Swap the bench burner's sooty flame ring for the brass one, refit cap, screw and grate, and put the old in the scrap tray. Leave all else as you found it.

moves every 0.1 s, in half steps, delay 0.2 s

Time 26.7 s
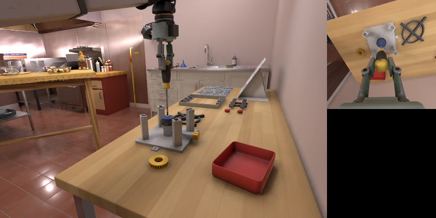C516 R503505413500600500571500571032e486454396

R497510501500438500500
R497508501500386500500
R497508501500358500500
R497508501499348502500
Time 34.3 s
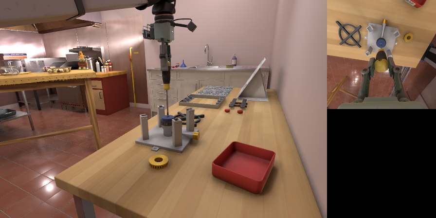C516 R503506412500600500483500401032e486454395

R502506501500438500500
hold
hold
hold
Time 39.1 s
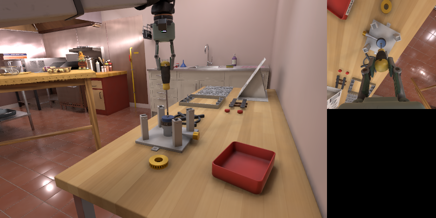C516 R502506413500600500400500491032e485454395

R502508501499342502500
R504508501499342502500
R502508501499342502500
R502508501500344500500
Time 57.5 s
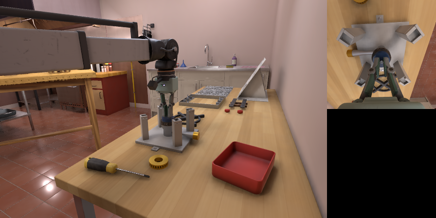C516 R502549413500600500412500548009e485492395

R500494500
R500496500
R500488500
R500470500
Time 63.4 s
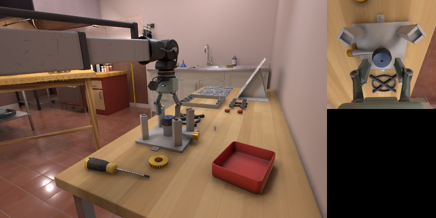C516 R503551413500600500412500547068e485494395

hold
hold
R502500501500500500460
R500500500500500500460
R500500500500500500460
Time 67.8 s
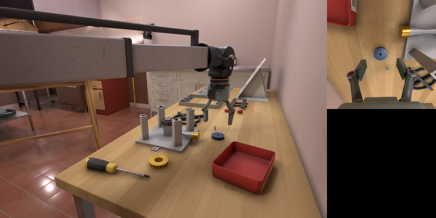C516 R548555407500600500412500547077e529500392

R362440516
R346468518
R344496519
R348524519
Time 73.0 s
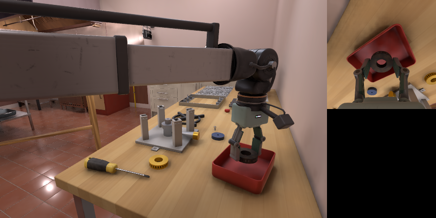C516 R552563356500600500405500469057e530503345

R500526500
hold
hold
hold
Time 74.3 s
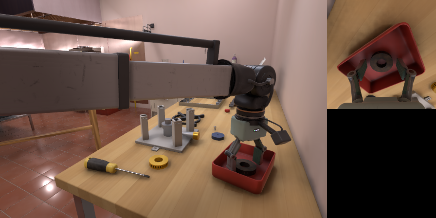C516 R552570356500600500405500469076e530511345

R458424507500516500500
R418444517500532500500
R384470525500546500500
R363486529500552500500
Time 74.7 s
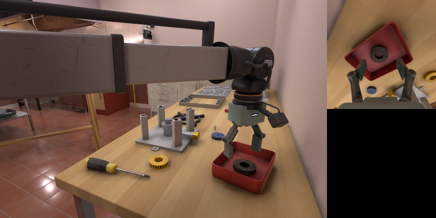C516 R549559356500600500404500474076e528502345

R356492531500556500500
R354494530500556500500
R355494528499558502500
R357494529499558502500
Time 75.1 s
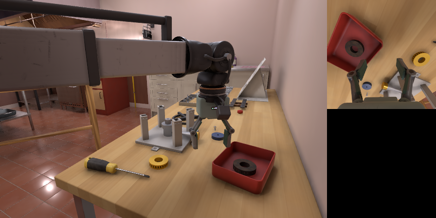C516 R527556361501600500400501503076e508499348

R363502529499554502500
R375514527500550500500
R401530521500540500500
R436540513502526501500
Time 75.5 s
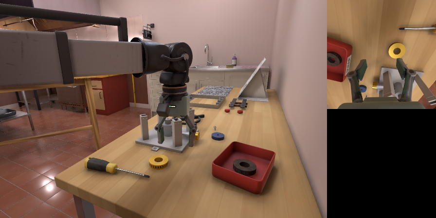C516 R504556366500600500406500534076e486498351

R469538507
hold
R496512500
hold
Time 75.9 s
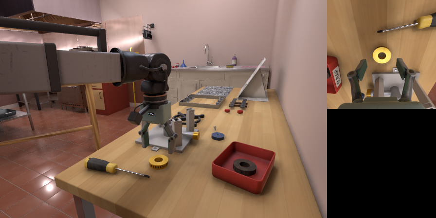C516 R493562368500600500412500547076e474502352

hold
hold
R503518499
R503538499
R502550501
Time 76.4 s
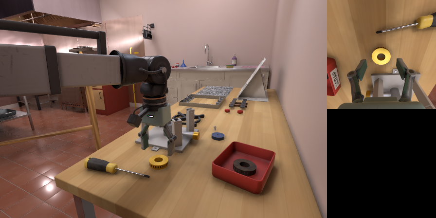C516 R493562368500600500412500547076e473504352

R500550500
R500534500
R500518500
hold
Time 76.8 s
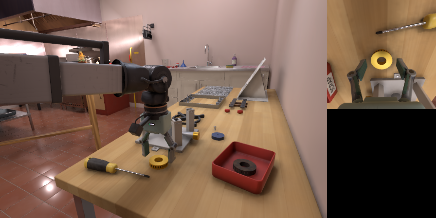C516 R493569368500600500412500547076e474509352

hold
hold
R500500500500500500460
R500500500500500500460
R500500500500500500460
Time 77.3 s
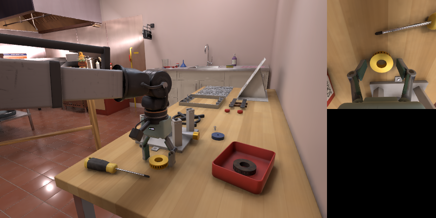C516 R493571368500600500412500547076e474511352

R500500500500500500460
R500500500500500500460
R500500500498500499490
R500498500500500500490
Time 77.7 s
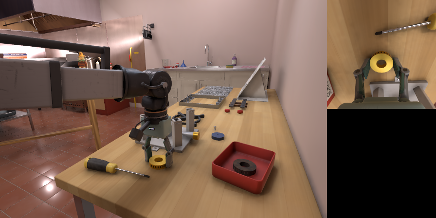C516 R493571368500600500412500547058e474511352

R500486500500500500490
R500468500
R501438503
R501410507
R506388524
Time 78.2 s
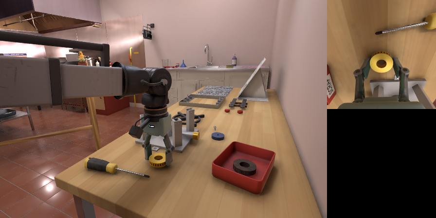C516 R493569368500600500412500547057e474510352

R508378544
R516388573
R521406599
R525434620
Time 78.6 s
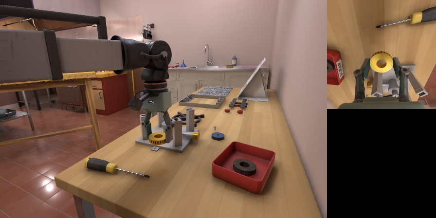C516 R494551372500600500412500547057e474496355

R526456633
R528474640
R528490639500500500500
R525522620
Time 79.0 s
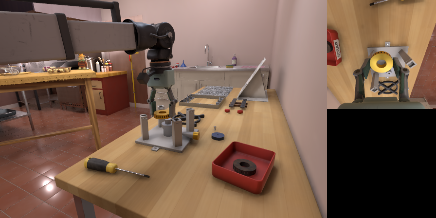C516 R498540392500600500412500547057e479485372

R518552594
R511564558
R506558528
R501538509
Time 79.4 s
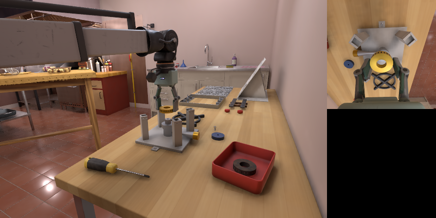C516 R502544410500600500412500547057e485487391

R499518502
hold
hold
R500500500
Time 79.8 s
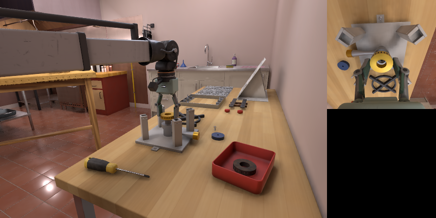C516 R503551413500600500412500547057e485493394

hold
R500504500
R500510500
R500516500
R500520500
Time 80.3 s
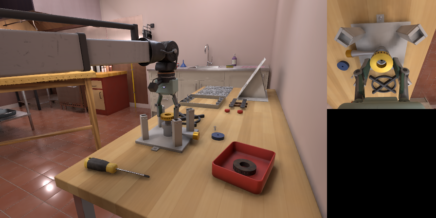C516 R503551413500600500412500547057e485494395

R500522500
R500522500
R500518500
hold
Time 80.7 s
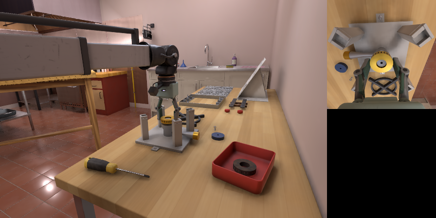C516 R503555413500600500412500547057e485497395

hold
hold
R500502500500500500514
hold
hold
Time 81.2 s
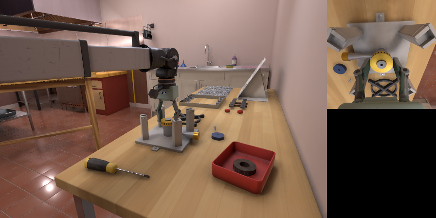C516 R503556413500600500412500547057e485499395

hold
hold
hold
R500496500
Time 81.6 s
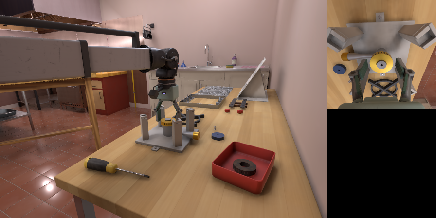C516 R503557413500600500412500547072e485499395

R500480500
R504458500
R529434497
R561420492
R602428487
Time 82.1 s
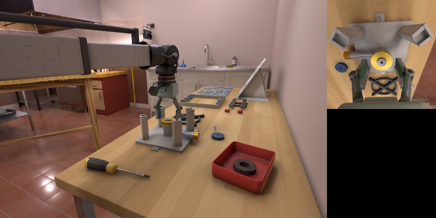C516 R503553413500600500412500547072e485497395

R632444484
R652460481
R658476482
R652508481
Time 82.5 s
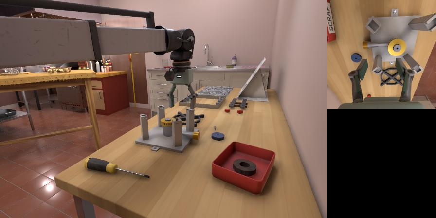C516 R519542411500600500412500547072e498486394

R639544482
R605586486
R568612491
R533610494
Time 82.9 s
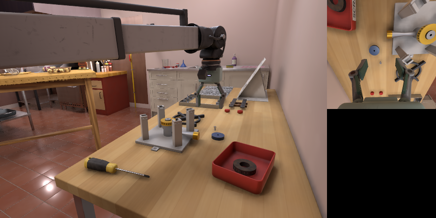C516 R543544408500600500412500547072e522486392

R513588499
R503552499
R500526500
hold
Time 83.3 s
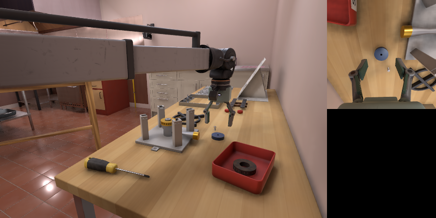C516 R550560407500600500412500547072e530501392

hold
hold
R500518500
R500538500
R500550500
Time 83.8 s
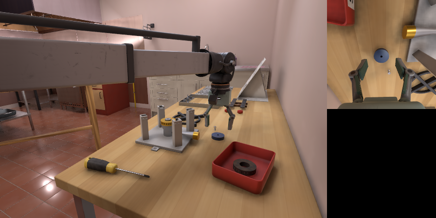C516 R550562407500600500412500547072e530504392

R502550501
R500534500
R500518500
hold
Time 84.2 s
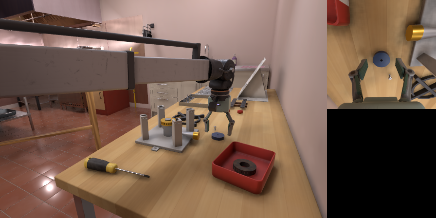C516 R550569407500600500412500547072e530510392

hold
hold
R500500500500500500460
R500500500500500500460
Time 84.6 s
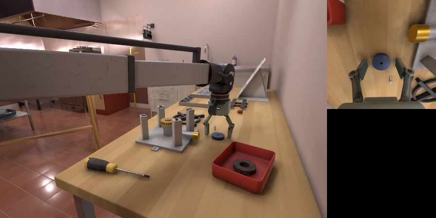C516 R550571407500600500412500547072e530512392

R500500500500500500460
R500500500500500500460
R500502500500500500490
R500502500500500500490
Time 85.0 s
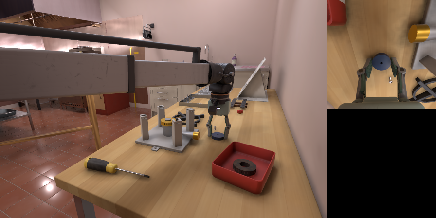C516 R550571407500600500412500547047e530512392

R500498500500500500490
R500486500
R500466500
R500434500
R497406501
R486382503
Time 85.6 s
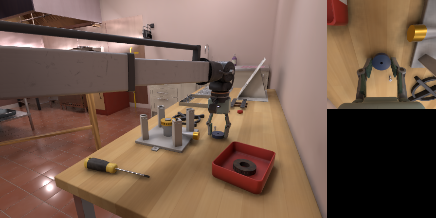C516 R550568407500600500412500547047e530510392

R468370504
R435380506
R405402511
R377438515
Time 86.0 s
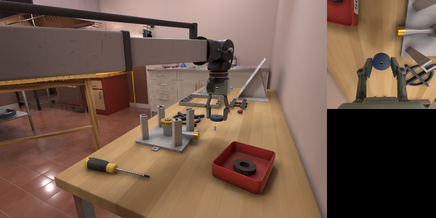C516 R547549407500600500412500547047e528495392

R362468516
R353492516
R353504516
R367522515
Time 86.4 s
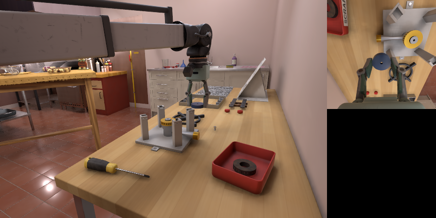C516 R527540410500600500412500547047e511484393

R386538515
R423550510
R457550506
R482536501
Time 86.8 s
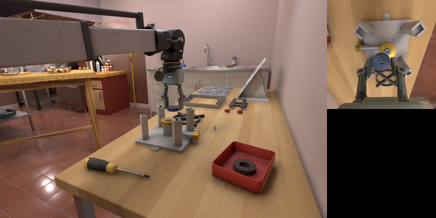C516 R506543412500600500412500547047e490486394

R496520500
hold
hold
hold
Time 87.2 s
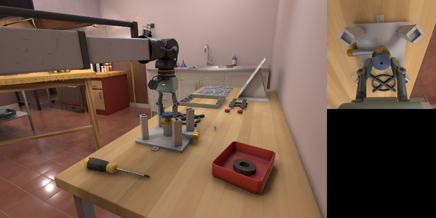C516 R503549413500600500412500547047e485492395

hold
R500502500
R500508500
R500510500
R500512500
R498512499
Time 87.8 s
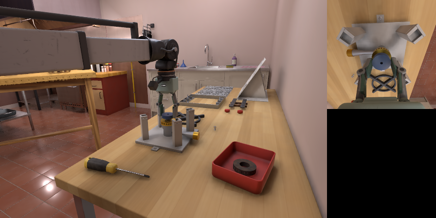C516 R503550413500600500412500547047e485493395

R498512499
hold
R500504500
hold
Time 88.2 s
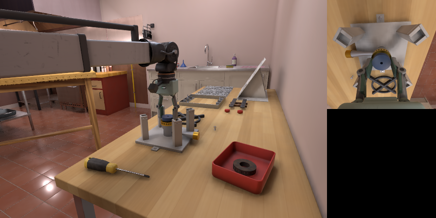C516 R503552413500600500412500547047e485495395

hold
R500502500500500500511
hold
hold
hold
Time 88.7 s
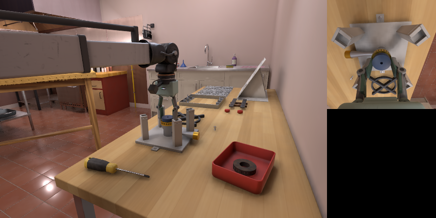C516 R502552413500600500412500547047e485495394

hold
hold
R500488500
R500470500
R517450505
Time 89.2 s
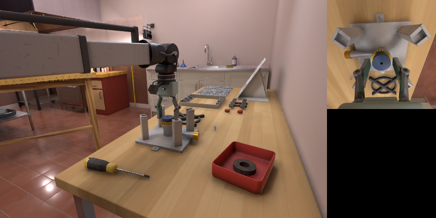C516 R503553413500600500412500547059e485495394

R545436512
R584442521
R618458528
R642480533
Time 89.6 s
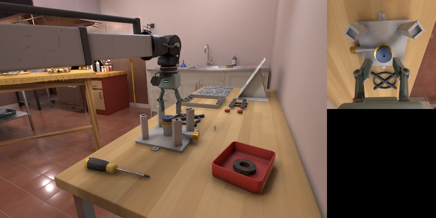C516 R506545414500600500412500547059e488490395

R654492536
R654510536
R648532534
R628564530
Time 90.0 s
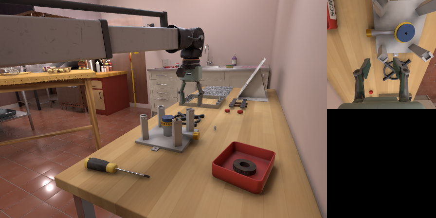C516 R529541419500600500412500547059e508485401

R601594523
R565604515
R536594508
R516568502
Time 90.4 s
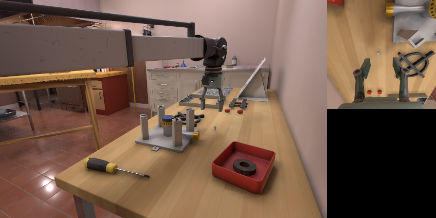C516 R549552424499600500412499547059e529492407

hold
hold
hold
hold
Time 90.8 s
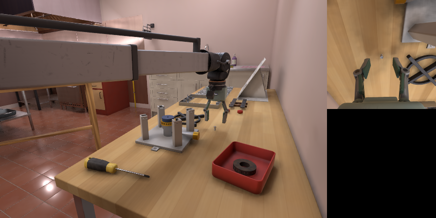C516 R552562424500600500412500547059e533504408

R500514500500500500472
R499526502
R499534502
R499534502
hold
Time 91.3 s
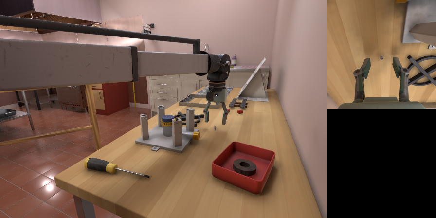C516 R552564424500600500412500547053e533506408

hold
R500504500
hold
hold
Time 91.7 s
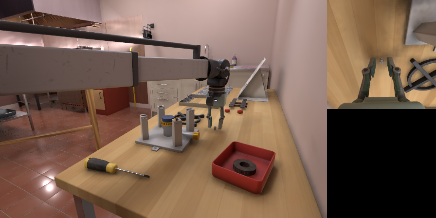C516 R552568425500600500412500547031e533509408

R500500500500500500470
hold
hold
hold
hold
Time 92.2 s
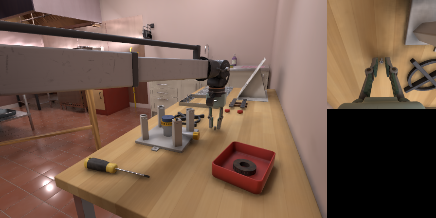C516 R552568425500600500412500547010e533510408

hold
R500492500
R500478500
R500450500
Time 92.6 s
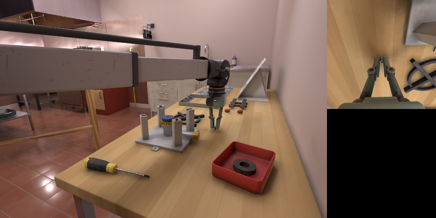C516 R552568425500600500412500547010e533510409

R500420500
R493394497
R478376495
R451378489
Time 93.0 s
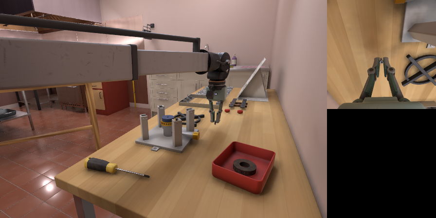C516 R552560425500600500412500547010e533504408

R419394481
R390426473
R368462469
R358488467
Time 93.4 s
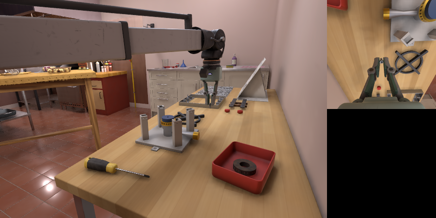C516 R544541423500600500412500547010e527486407

R355506463
R359512465
R365516467
R390522473
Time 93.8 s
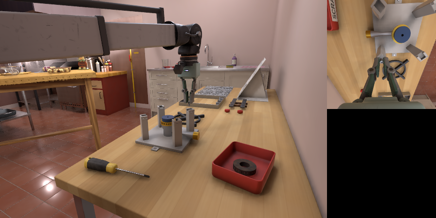C516 R521538417500600500412500547010e505482401

R425532483
R461532491
hold
hold
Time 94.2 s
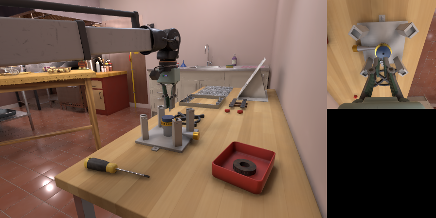C516 R504542413500600500412500547010e487486395

R500504500
hold
hold
R500508500
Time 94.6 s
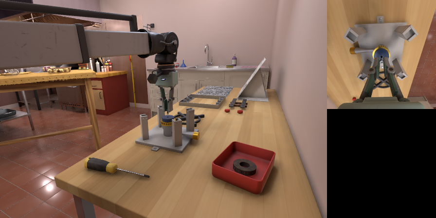C516 R503544413500600500412500547010e485488395

R498514499
R498518499
R498520499
R500520500
